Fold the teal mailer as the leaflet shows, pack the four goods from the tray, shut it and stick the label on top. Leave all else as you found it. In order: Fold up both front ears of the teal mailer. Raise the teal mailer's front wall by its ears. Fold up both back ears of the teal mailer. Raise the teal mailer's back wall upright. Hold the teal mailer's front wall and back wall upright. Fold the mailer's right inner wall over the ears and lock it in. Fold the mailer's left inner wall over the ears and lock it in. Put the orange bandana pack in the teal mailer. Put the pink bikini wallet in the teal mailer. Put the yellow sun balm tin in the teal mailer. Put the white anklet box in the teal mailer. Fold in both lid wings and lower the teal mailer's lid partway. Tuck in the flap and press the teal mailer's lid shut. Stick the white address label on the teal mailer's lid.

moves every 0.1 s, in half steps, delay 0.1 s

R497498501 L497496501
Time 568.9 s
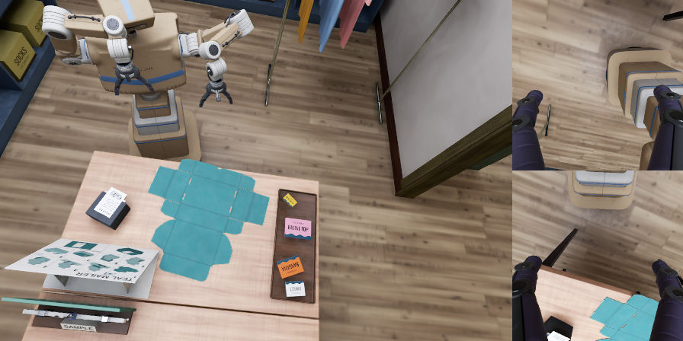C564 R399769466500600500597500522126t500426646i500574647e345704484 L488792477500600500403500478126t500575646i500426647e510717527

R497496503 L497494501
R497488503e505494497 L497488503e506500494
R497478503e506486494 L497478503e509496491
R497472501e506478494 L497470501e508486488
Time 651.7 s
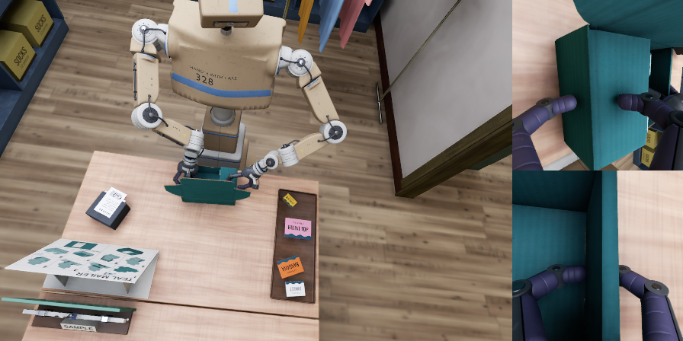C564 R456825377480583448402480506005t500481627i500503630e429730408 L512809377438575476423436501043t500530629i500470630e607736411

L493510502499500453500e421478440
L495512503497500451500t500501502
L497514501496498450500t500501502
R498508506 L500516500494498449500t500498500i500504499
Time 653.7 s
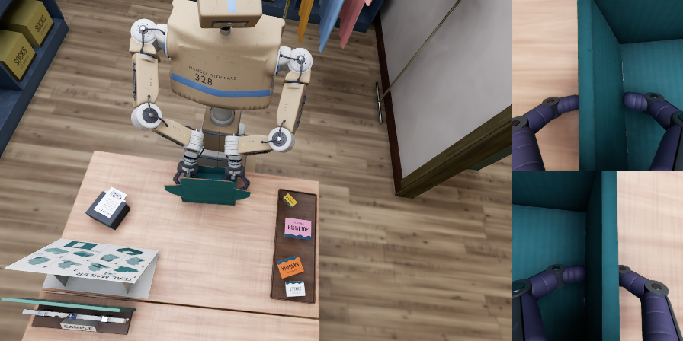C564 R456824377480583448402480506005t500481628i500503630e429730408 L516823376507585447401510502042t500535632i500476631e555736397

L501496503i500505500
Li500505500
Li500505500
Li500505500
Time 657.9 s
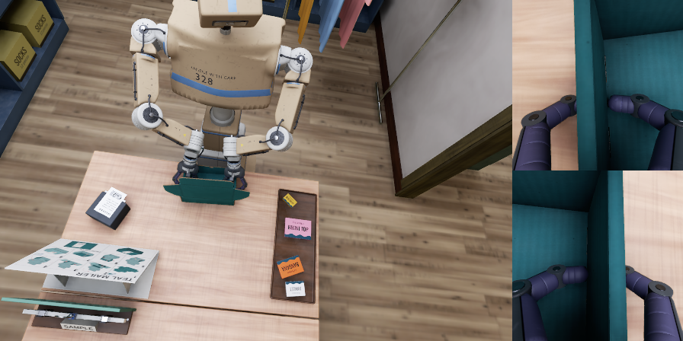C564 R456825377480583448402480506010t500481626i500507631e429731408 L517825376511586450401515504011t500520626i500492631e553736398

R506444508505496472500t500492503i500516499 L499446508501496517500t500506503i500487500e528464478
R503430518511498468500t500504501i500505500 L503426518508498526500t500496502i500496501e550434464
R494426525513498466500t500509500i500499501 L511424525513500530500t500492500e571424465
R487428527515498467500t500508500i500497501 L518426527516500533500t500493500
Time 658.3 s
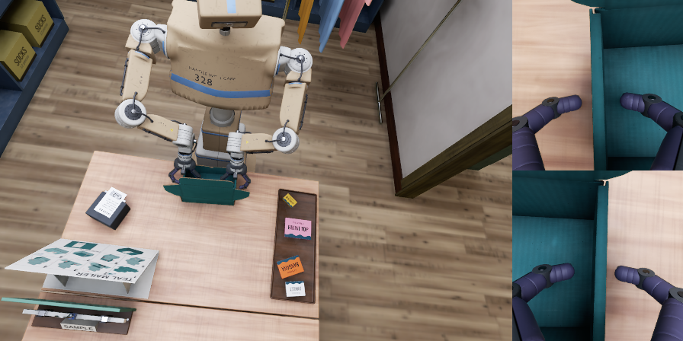C564 R458815379498587452400499503041t500469630i500526630e415721406 L516815377500587451400501503038t500530630i500476630e560729393

R480434527515498469500 L522432528519500532500i500501500
R482446523513498473500 L523442527516502527500
R489466515508498482500 L515462518509502518500
R496488507
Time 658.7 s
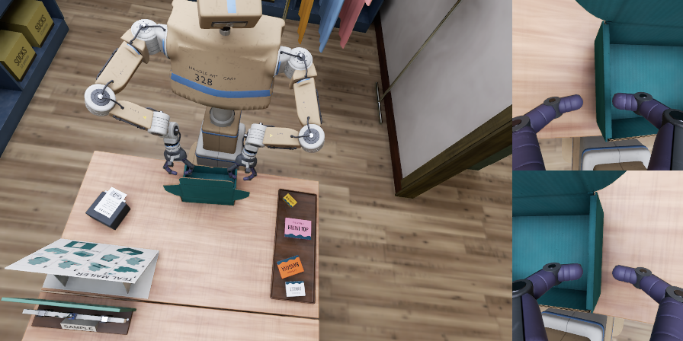C564 R455801384519590461402521503030t500476630i500523631e393711410 L520801383480590462402479502030t500524630i500477631e582718391

hold
L499498502
hold
hold
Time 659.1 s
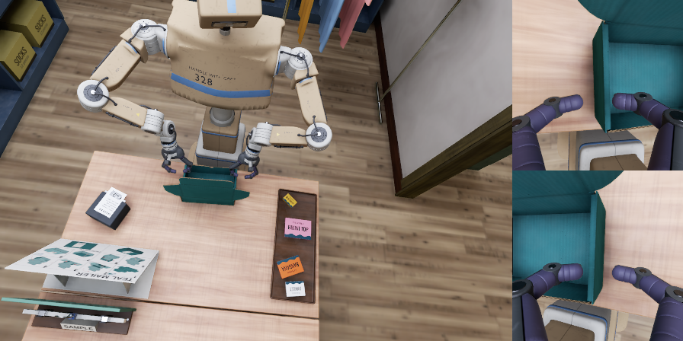C564 R454800385521590462403524503030t500476630i500523631e390710412 L521800383477590463403476502030t500524630i500477631e585717392

L501498504
R499498504
hold
hold
hold
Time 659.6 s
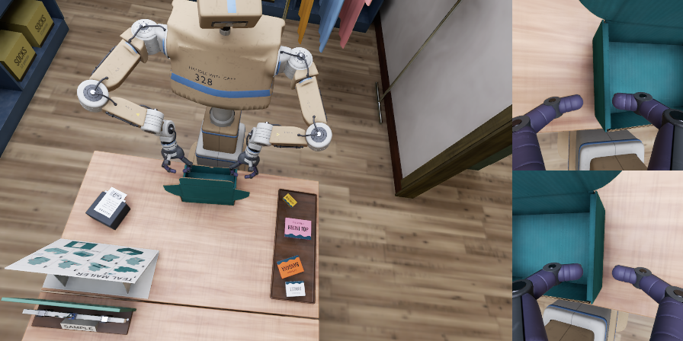C564 R454800385521590462403524503030t500476630i500523631e390710412 L521800383477590463403476502030t500524630i500477631e585717392

Lt500502502i500498502
Lt500512510i500488510
Lt500528516i500469516
Lt500540514i500461514
Lt500537506i500466506
Li500479500
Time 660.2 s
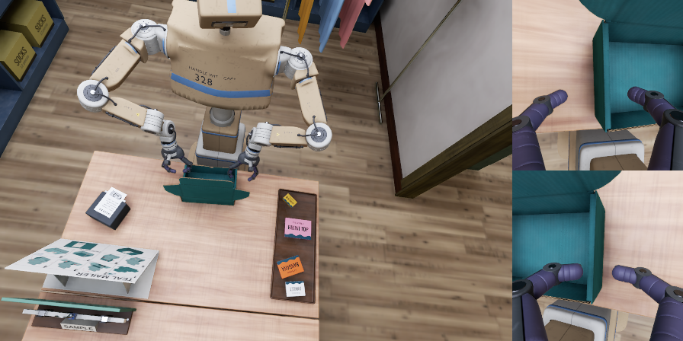C564 R454800385521590462403524503030t500476630i500523631e390710412 L521800383477590463403476502085t500551647i500449647e585717392

Lt500510498i500489498
Li500494499
Lt500502499
Rt500498502i500502502
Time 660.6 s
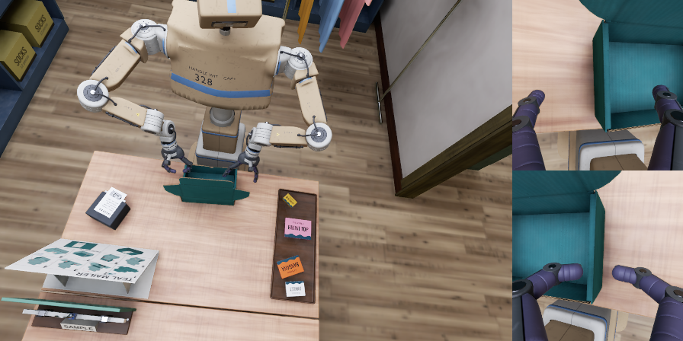C564 R454800385521590462403524503030t500476630i500523631e390710412 L521800383477590463403476502126t500574646i500427647e585717392

Rt500489509i500512510
Rt500472517i500531517
Rt500461514i500539514
Rt500464506i500534506
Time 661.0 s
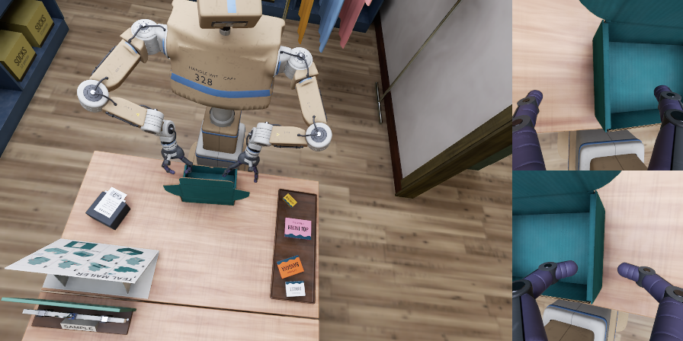C564 R454800385521590462403524503055t500464640i500536641e390710412 L521800383477590463403476502126t500575646i500426647e585717392

Rt500478500i500522500
Rt500488498i500512498
Rt500495499i500505499
hold
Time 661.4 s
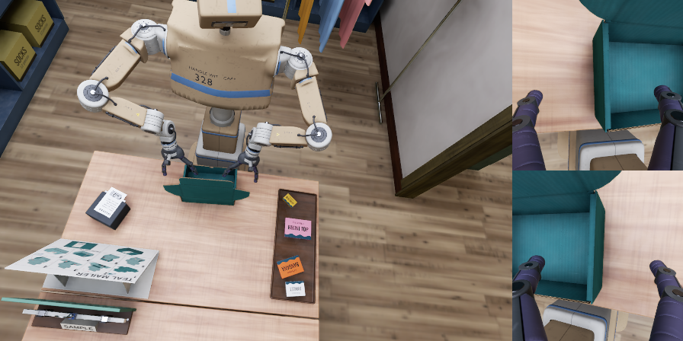C564 R454800385521590462403524503126t500428647i500572647e390710412 L521800383477590463403476502126t500575646i500426647e585717392

R493496508504508495500t500512500i500489500 L514496503503492497500t500488500i500512500
R480492523511524485500t500513500i500488500 L539496503508476490500t500487500e482478490
R469488536521538475500t500511499i500489499 L563494502514460484500t500488500i500511500e467452485
R459486546527548469500t500507499i500490499 L582494500516448476500t500492500i500510500e458430480
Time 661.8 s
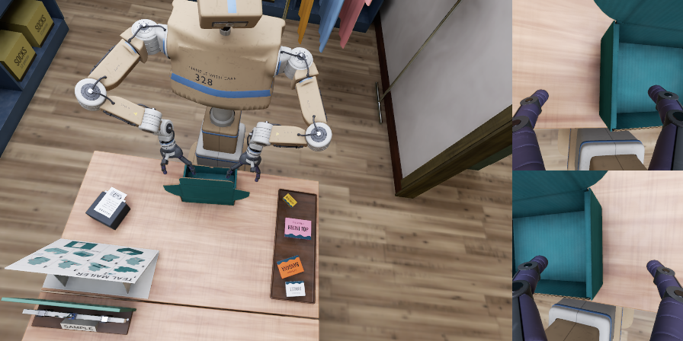C564 R452800387523590464405529512112t500436647i500565647e386710414 L525800383482592464402479494113t500565646i500435647e583715391

R456484549530554468500t500506500i500489500 L596494496518440477500t500494500i500510500e475428487
R456486551534556469500t500505500i500488500 L603492494518434483500t500495500i500504500e519456500
R456484551535556470500t500506500i500488500 L609492494518432491500t500495500i500503500e560488516
R458484549537556472500t500507500i500488500 L613496498515432501500t500502500i500505500e590494528
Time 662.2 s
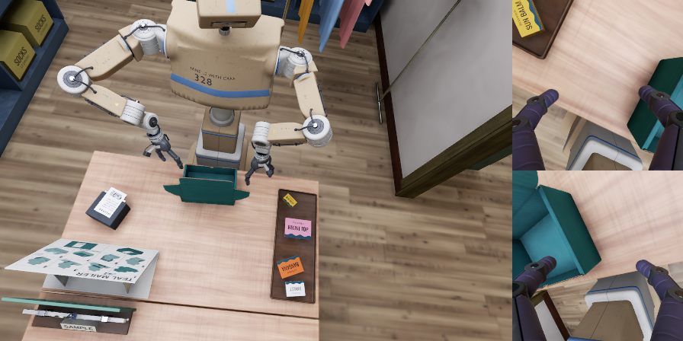C564 R443797397532591473427542554092t500444646i500552647e372710426 L545799383509596475413496451094t500556646i500446647e581703389

R458484549538556475500t500508500i500488500 L613496498511432506500t500495501i500517500e599496539
R456486551539556477500t500508500i500488500 L611496497508432509500t500499500i500503500e597496549
R456486549541554478500t500508500i500488500 L609494496505434510500t500488500i500513500
R456486549543552479500t500508500i500488500 L611494497505432510500t500500499i500492499
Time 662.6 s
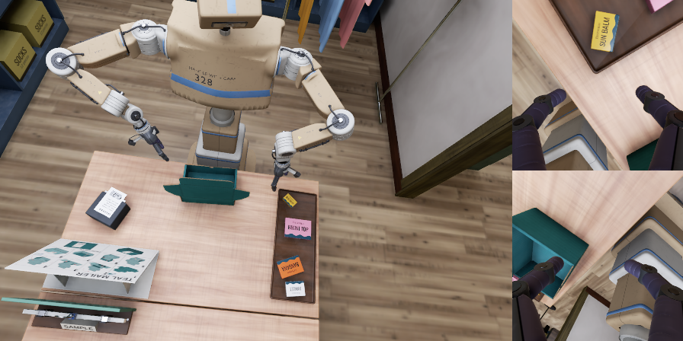C564 R433794408541590483466532588068t500453646i500538647e360708443 L569799382515598491448500414080t500553647i500456647e603701397

R457486547542550482500t500508500i500488500 L611496497504432512500
R464488539536542487500t500511500i500488500 L609498496501434511500
R476490528526528492500t500512500i500495500 L613498498501432511500
R489494513512512496500t500512500i500495500 L613498498498432512500t500501500i500498500
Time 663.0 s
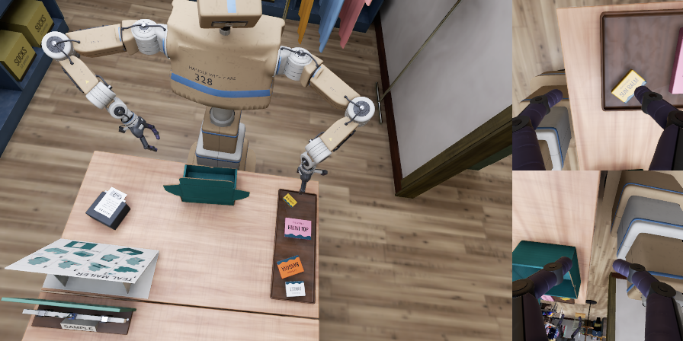C564 R425791418549587493504506600044t500464646i500524647e355706457 L593798381508600500497500400086t500552646i500449647e621701413

Rt500512500i500496500 L611498497496432511500
Rt500502500i500495499 L610498499495432509500
R499500502499500502500t500508497i500485495 L606500499493434508500
Rt500503499i500497499 L606504499491434508500
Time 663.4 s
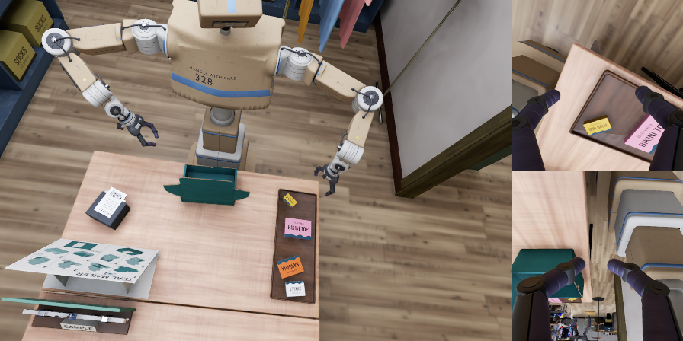C564 R423791420550586495510500599025t500477646i500518647e354705459 L617798380499600500548501412089t500553646i500448646e630702426

R499498502t500510497i500489496 L597506499491438508500
Rt500501502i500507503 L577506498492452506500
Rt500501500i500499500 L551506498495468503500
Rt500497502i500508503 L521502501498486499500
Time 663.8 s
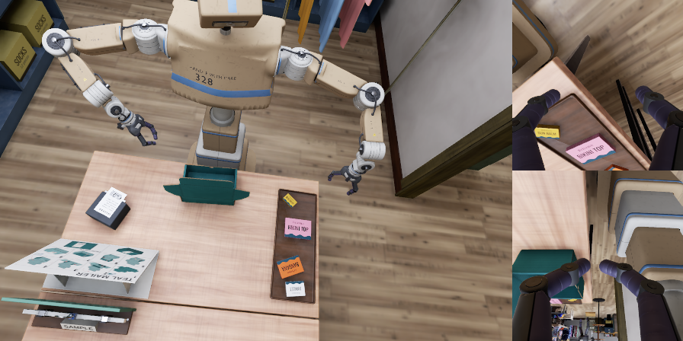C564 R423791420549587495510500599009t500484644i500510644e354705459 L638800379494600493581501441089t500553646i500447646e632704431

Rt500499501
hold
L497496501
B500501497
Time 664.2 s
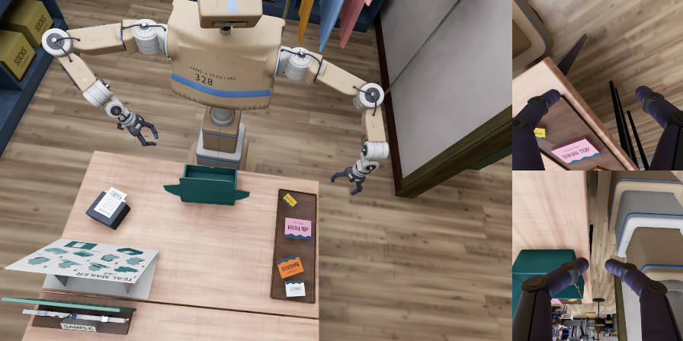C564 R423791419549587495510500599019t500481646i500517647e354705459 L641801379494599492584500446089t500553646i500447646e632704431

B500504489
B501509477
B502513464
B502517453
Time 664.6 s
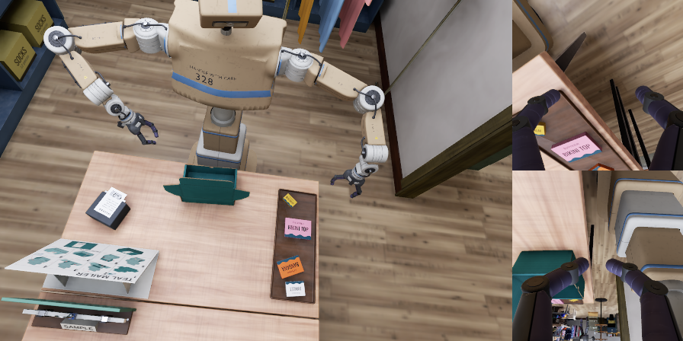C564 R423791422549587493514500599019t500482646i500517647e356705463 L639800374494599492582500443089t500553646i500447646e632704426

B502520445
B503523436
B504525430
B504527425
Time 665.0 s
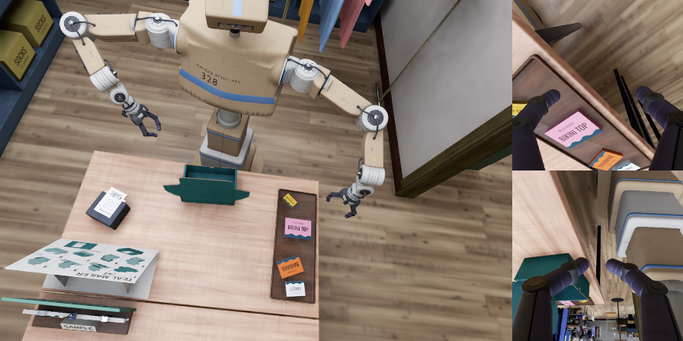C564 R424791432547587485530500595019t500482646i500517647e365705484 L629801349493599493572500431089t500553646i500447646e631704402

B504527424
B504527424
B504526427
B503525431
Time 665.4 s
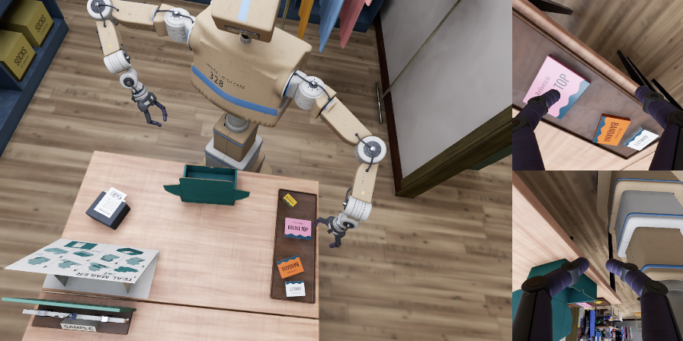C564 R428791446543587475551500586019t500482646i500517647e382705510 L609801318491599495554500416089t500553646i500447646e623704369

B503523438
B502520446
B502515457
B501511468
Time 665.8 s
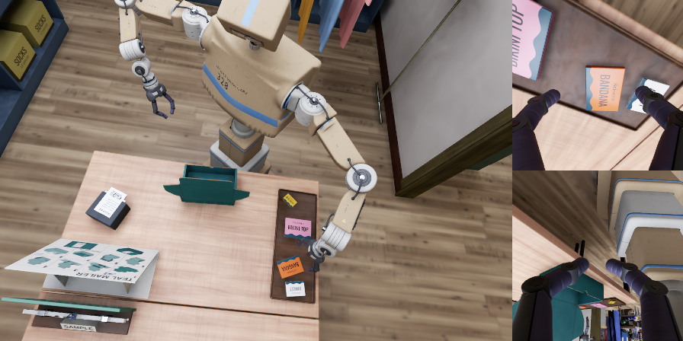C564 R434791456537587467566500575019t500482646i500517647e401705529 L587801297491600497537500407089t500553646i500447646e610704344

B501507480
B500503491
hold
hold
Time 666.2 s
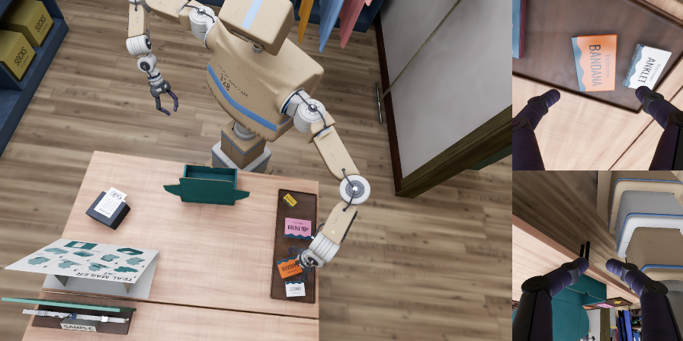C564 R437791460535587464571500570019t500482646i500517647e409705535 L578801290491600497531500405089t500553646i500447646e605704336

hold
hold
L513516506501500498500t500499500i500501500
L523536512501498498500
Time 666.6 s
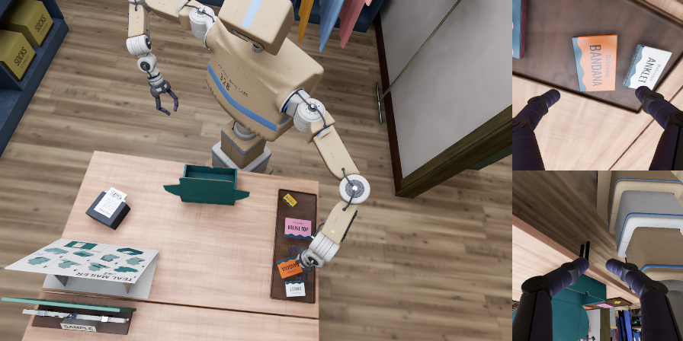C564 R437791460535587464571500570019t500482646i500517647e409705534 L578801291490599497531500405089t500553646i500447646e605704336

L530550516501498498500
L533554515499498496500
L523548512
L512540508
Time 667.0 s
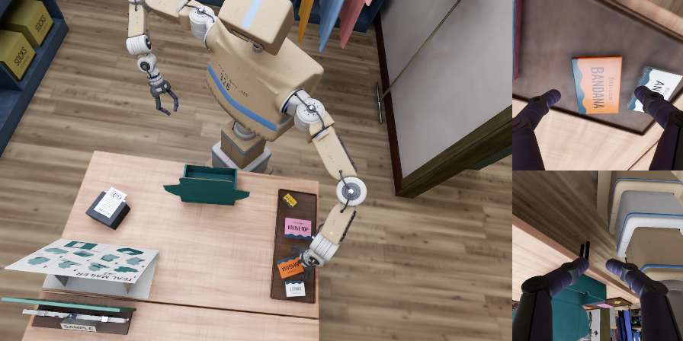C564 R437791460535587464571500570019t500482646i500517647e409705534 L585811293493600498532500405087t500552646i500448646e604708336

L505534504500500500500
L501528503
L499516502
hold
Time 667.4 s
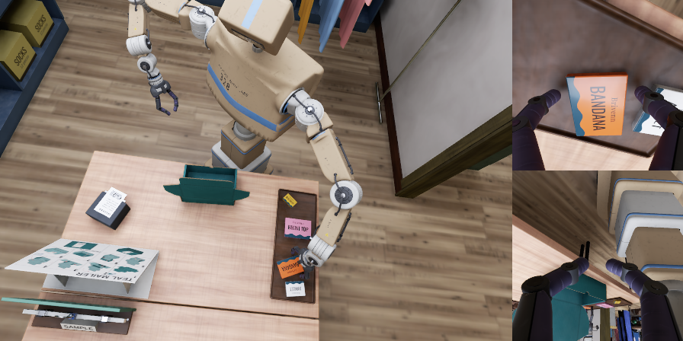C564 R437791460535587464571500570019t500482646i500517647e409705534 L586820294493600498532500405087t500552646i500448646e601712336

hold
hold
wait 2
L497496501
hold
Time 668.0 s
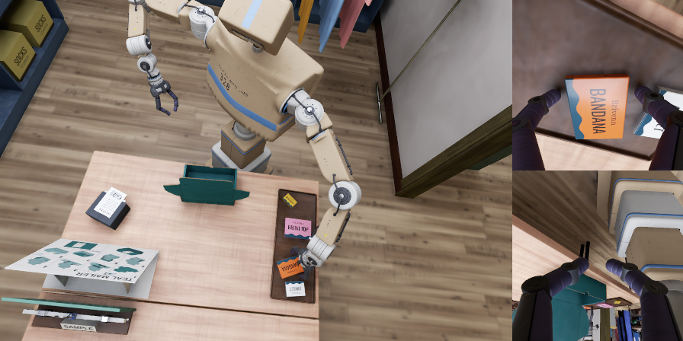C564 R437791460535587464571500570019t500482646i500517647e409705534 L586821294493600498532500405087t500552646i500448646e601713336

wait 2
Lt500496500i500505500
hold
Li500505500
Lt500498500i500505500
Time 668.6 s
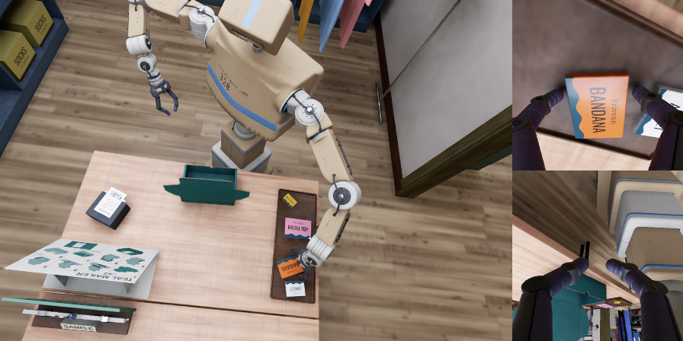C564 R437791460535587464571500570019t500482646i500517647e409705534 L586821293493600498532500405080t500549646i500452646e601713336

Lt500498500i500505500
Lt500503500i500505500
Li500505500
Lt500503500i500505500
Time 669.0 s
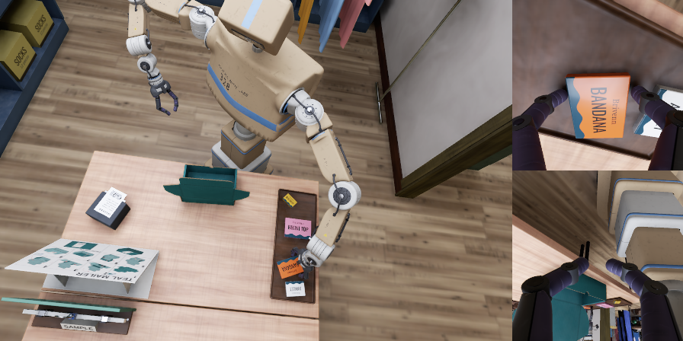C564 R437791460535587464571500570019t500482646i500517647e409705534 L586821293493600498532500405075t500549646i500457646e601713336

Li500505500
Li500505500
Li500505500
L499492502i500505500
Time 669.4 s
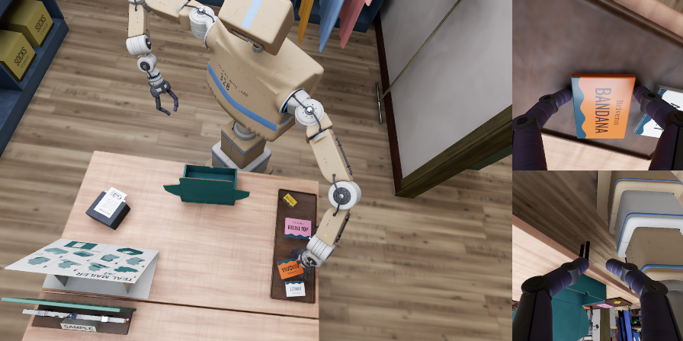C564 R437791460535587464571500570019t500482646i500517647e409705534 L586821293493600498532500405072t500551646i500462646e601713336

L499468502t500497500i500501500
L501442503t500492500i500506499
L501430504t500488500i500511498
L501430504t500487500i500516497
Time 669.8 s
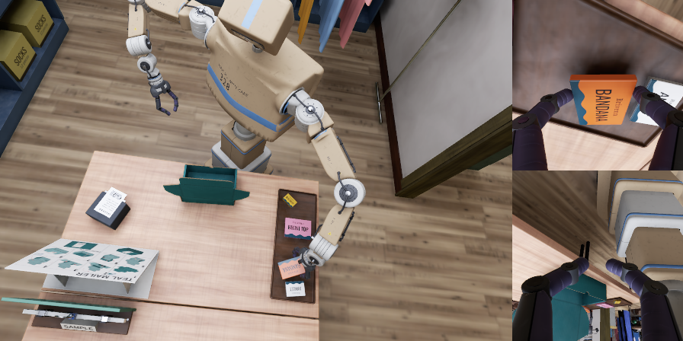C564 R437791460535587465571500570019t500482646i500517647e409705534 L586813293493600497532500405069t500549646i500464647e604710336

L501458503t500489500
L501484503t500488500i500517497
Lt500489499
hold
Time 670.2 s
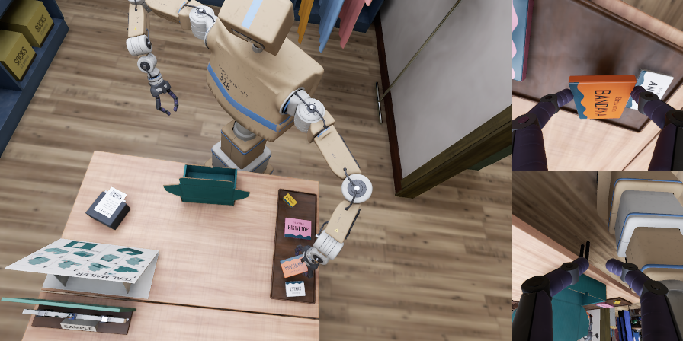C564 R437791460535587464571500570019t500482646i500517647e409705534 L586805294493600498532500405067t500547646i500464646e608706338

hold
B502495507
B505487520
B509478535
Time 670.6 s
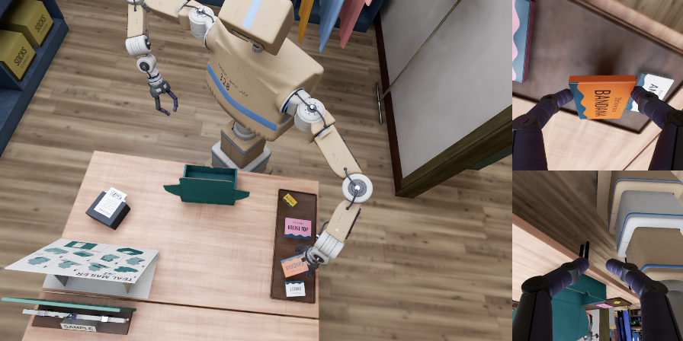C564 R436791459535587465570500571019t500482646i500517647e407705534 L587806295493600498534500406067t500547646i500464646e608706339

B512470548
B515464557
B518459566
B520456571
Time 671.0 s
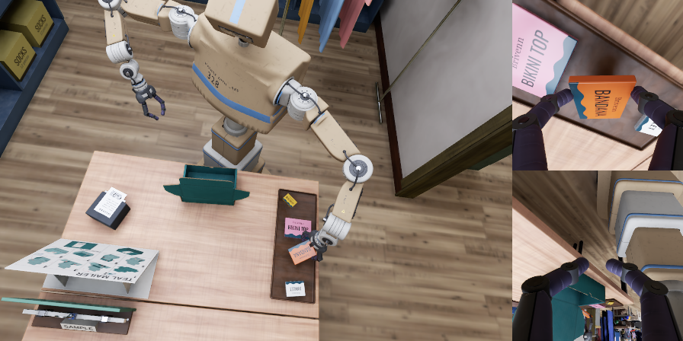C564 R422791451540587471558500581019t500482646i500517647e386705522 L597805312494600497548500412067t500547646i500464646e610706356

B520455572
B519455572
B518458568
B516463560
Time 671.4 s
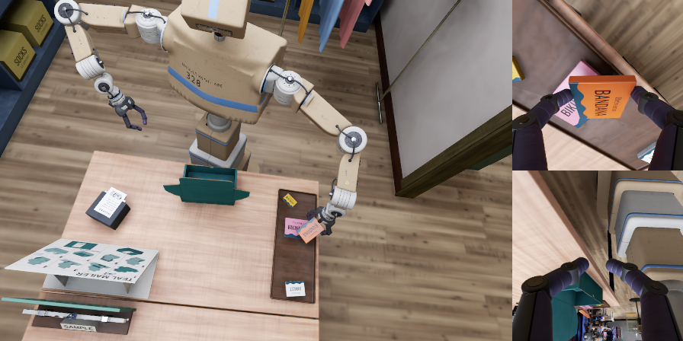C564 R405791435545587480539500592019t500482646i500517647e354705497 L606806337495600496565500424067t500547646i500464646e610706383

B513470549
B509477537
B506486522
B502494509
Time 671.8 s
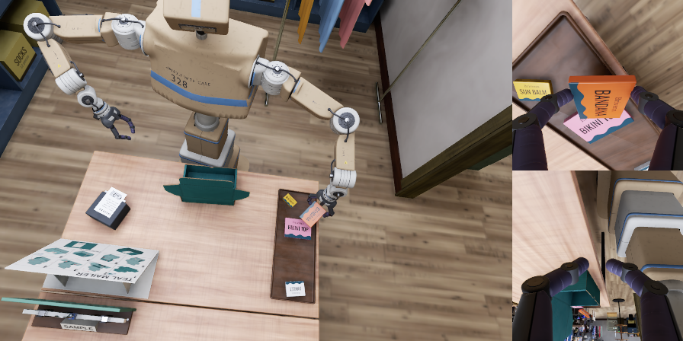C564 R396791424548587487526500596019t500482646i500517647e336705475 L609805354496600495575500434067t500547646i500464646e606706403

hold
hold
hold
hold
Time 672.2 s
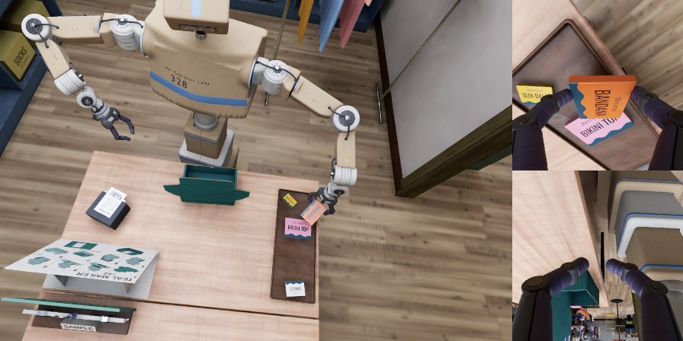C564 R396791424548587487526500597019t500482646i500517647e334705473 L609806355495600495576500435067t500547646i500464646e606706405

hold
hold
hold
L496496505
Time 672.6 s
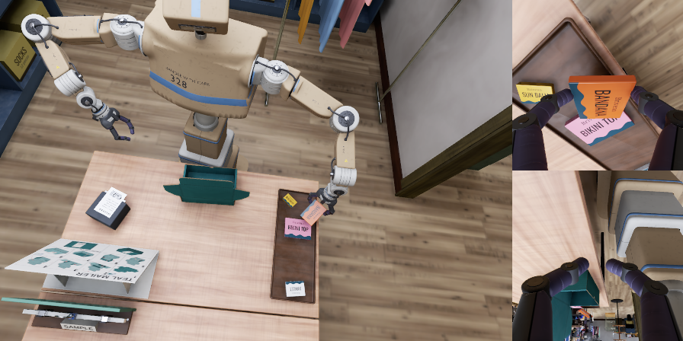C564 R396791423548587487526500597019t500482646i500517647e334705473 L609806355495600495576500435067t500547646i500464646e606706404

L473488516500492500500
L448480529501484498500
L422472544503476499500
L401466556503472499500
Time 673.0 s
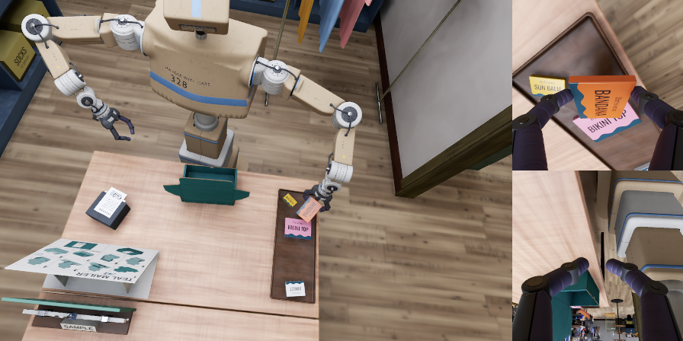C564 R396791423548587487526500597019t500482646i500517647e334705473 L601803359497600495581500441067t500547646i500464646e608705408

L396464560503470499500
L392464559504468499500
L389468549504468501500
L386472540504468501500
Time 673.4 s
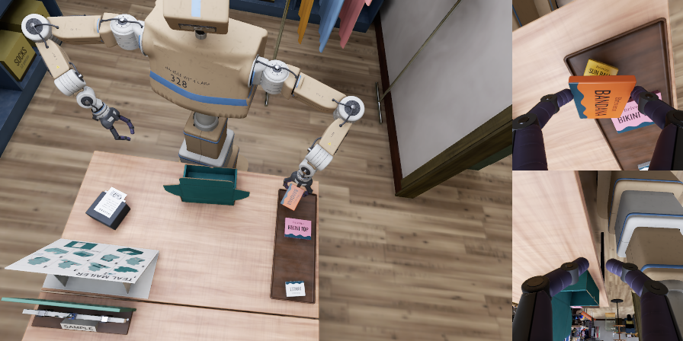C564 R396791423548587487526500597019t500482646i500517647e334705473 L579796371499600496592499461067t500547646i500464646e610703412

L380474536506468502500e460500425
L379476533506470500500e441494406
L377476528506472500500e422476394
Re501502498 L378478525506476502500e400462395
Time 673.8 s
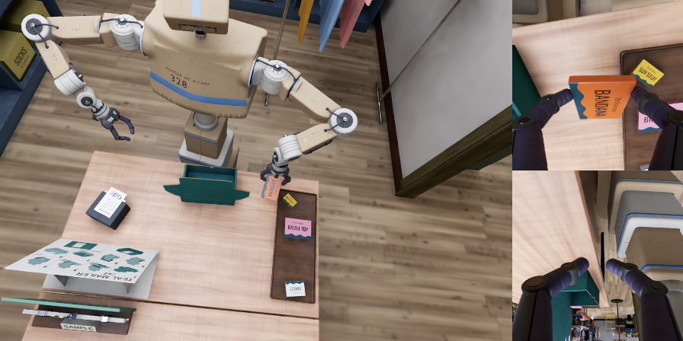C564 R396791423548587487526500597019t500482646i500517647e334705473 L553791378500600498599499484067t500547646i500464646e601703397

L379482516504484501500e379456403
L376486511502490501500e364466415
L377488508500492500500e364480434
L375490507497494501500e365492451
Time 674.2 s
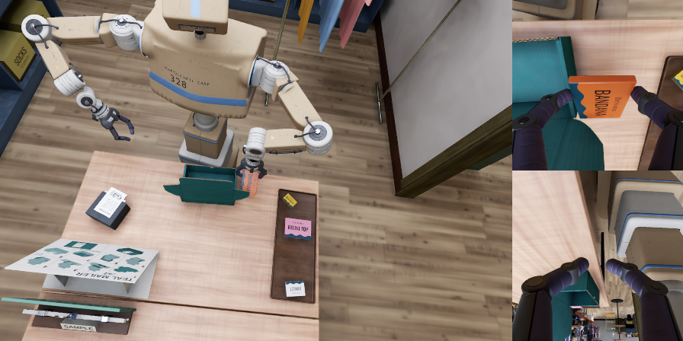C564 R396791423548587487526500597019t500482646i500517647e334706473 L526788381501600499600499495067t500547646i500464646e576695376

L375496507495496503500e365502468
L380502506493498502500e376512480
L382510505493500502500e378520493
L396520503493502502500e394524502
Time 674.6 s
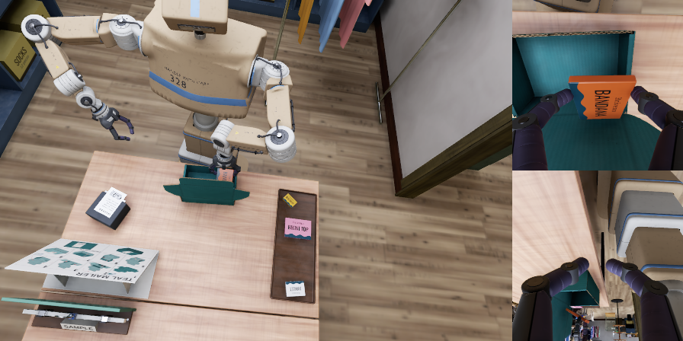C564 R396791423548587487526500597019t500482646i500517647e334706473 L498788382501600496600499497067t500547646i500464646e546695368

Re501502496 L433544499e432536507
L472566495497500503500e466550506
Re499496496 L496574494
L504570495
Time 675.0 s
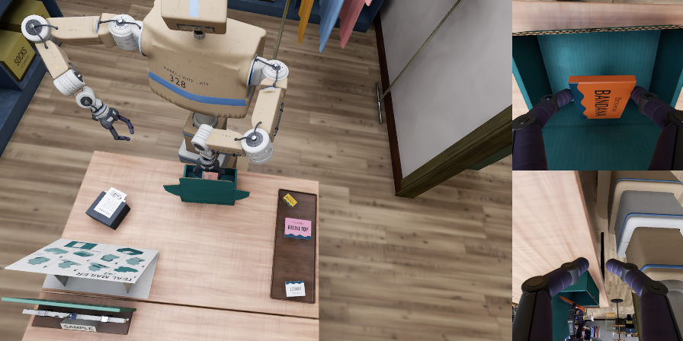C564 R396791424548587487526500597019t500482646i500517647e334706474 L485799381501600493600499497067t500547646i500464646e529703369

L504564499
L505558504
L504548506
L504542508
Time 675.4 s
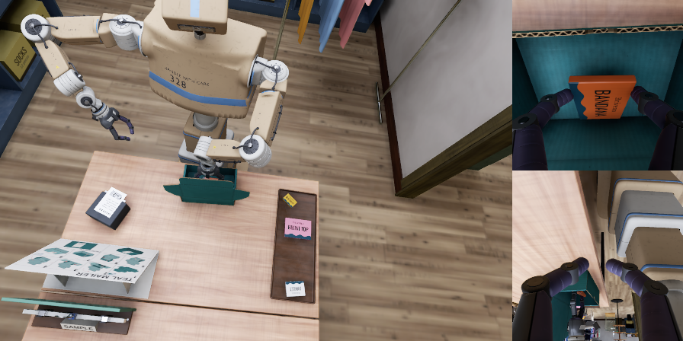C564 R396791423548587487526500597019t500482646i500517647e334705473 L486813381500600493600500497067t500547646i500464646e528713371

L504536508
L503528505
L501514503
hold
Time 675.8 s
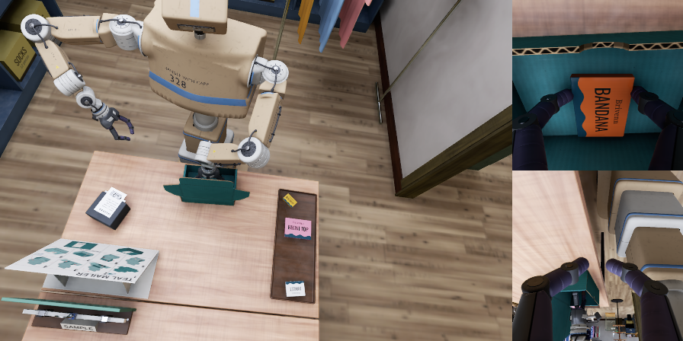C564 R396791423548587487526500597019t500482646i500517647e334705473 L486821382500600493600500497067t500547646i500464646e527719372

L504498501
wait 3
L504498501
L506500502
hold
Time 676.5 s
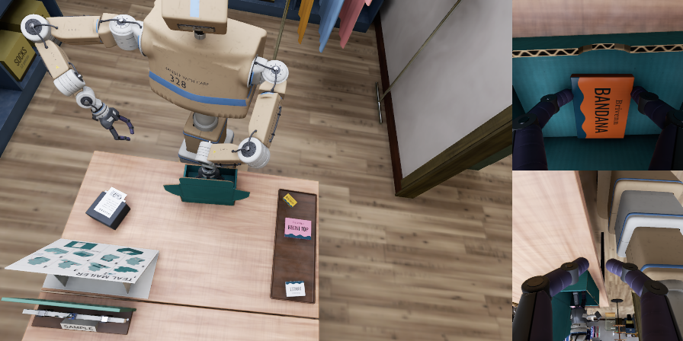C564 R396791423548587487526500597019t500482646i500517647e334705473 L486821382500600493600500497067t500547646i500464646e527720372

hold
Lt500492500i500513498
Lt500497500i500505499
Lt500501500i500499500
L504494501t500503500i500497500
L504470501t500505500i500496500
L501440503t500506500i500489500e499456489
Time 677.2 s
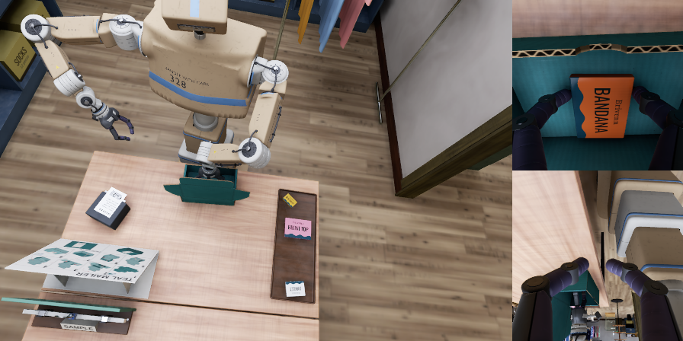C564 R396791423548587487526500597019t500482646i500517647e334705473 L486820382500600493600500497072t500549646i500461646e528720372

L501420503t500503500i500490500
L504414506t500497500i500493500
L517414518500494500500i500498500e507434492
L538426532501488498500e511430493
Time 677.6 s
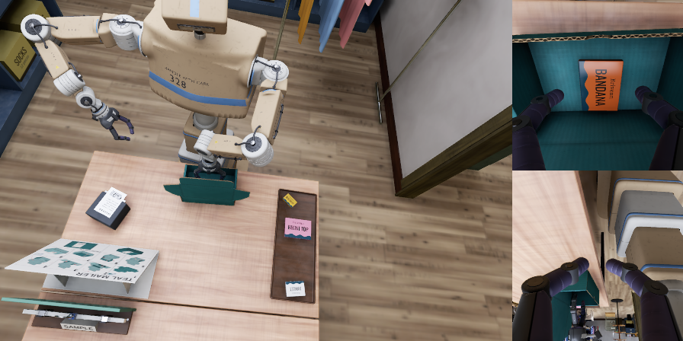C564 R396791423548587487526500597019t500482646i500517647e334705473 L487803383499600492600501498083t500551646i500452647e529709370

L578452520503474499500e551452492
L612482499502460501500e596478492
L626494487500456500500e618494499
L628494482501456498500e629498511
